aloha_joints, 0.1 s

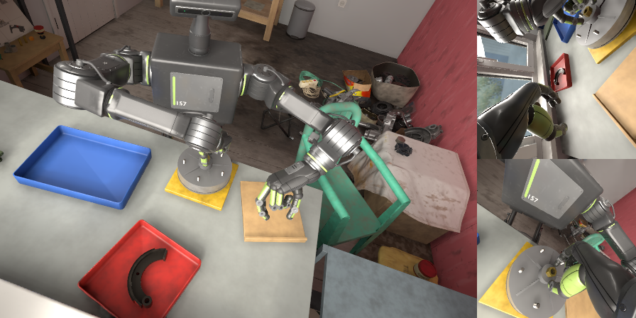R joints 115 9 -101 85 -27 85 90, 332 49 114, 0 1 -100, -94 35 0, 18, tips 12 24 124, 16 70 125, 6 44 67, -10 41 58, -22 40 53. L joints 83 51 -48 93 98 -80 -59, 540 214 173, 54 -1 -84, 1 100 0, 42, tips 15 -18 125, 24 -75 125, 7 -76 125, -10 -40 66, -22 -39 60. Torso joints 230. Base. Camera 853 12 733, -64 16 -76, 5 99 16
[1.445, 0.883, -0.841, 1.631, 1.711, -1.392, -1.034, 0.44, 0.015, -0.018, 0.125, 0.024, -0.075, 0.125, 0.007, -0.076, 0.125, -0.010, -0.040, 0.066, -0.022, -0.039, 0.060, 2.013, 0.157, -1.760, 1.476, -0.474, 1.488, 1.564, 0.19, 0.012, 0.024, 0.124, 0.016, 0.070, 0.125, 0.006, 0.044, 0.067, -0.010, 0.041, 0.058, -0.022, 0.040, 0.053, 0.230, 0.000, 0.000, 0.000]

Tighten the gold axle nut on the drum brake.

[1.445, 0.883, -0.841, 1.631, 1.711, -1.392, -1.035, 0.44, 0.015, -0.018, 0.125, 0.024, -0.075, 0.125, 0.007, -0.076, 0.125, -0.010, -0.040, 0.066, -0.021, -0.039, 0.060, 2.014, 0.158, -1.760, 1.478, -0.473, 1.488, 1.565, 0.18, 0.015, 0.024, 0.124, 0.015, 0.069, 0.125, 0.006, 0.043, 0.073, -0.010, 0.041, 0.062, -0.021, 0.039, 0.058, 0.229, 0.000, 0.000, 0.000]
